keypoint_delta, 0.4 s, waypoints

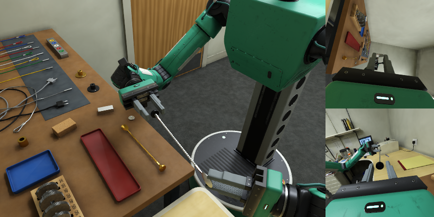R -22 441 518, 48 0 -88, -87 7 -48, 36. L 106 442 304, -94 0 34, 0 -100 -1, 23. Camera 651, 0 64 77, 100 -1 0

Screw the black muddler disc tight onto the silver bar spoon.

R500500499484546492516455509 L500498499500525501500481500
